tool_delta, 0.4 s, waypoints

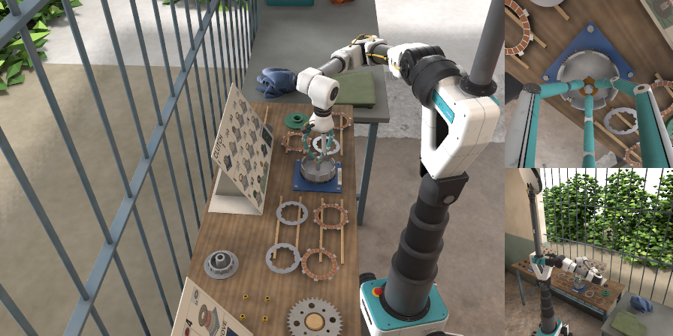R 178 1162 1279, -2 100 0, -14 0 99, 21, tips 0 -16 199, 15 9 199, -16 9 200. Base. Camera 1257, -4 68 73, 100 5 0

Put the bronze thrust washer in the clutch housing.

R499500539500500500485t500517494i478488491m522487491
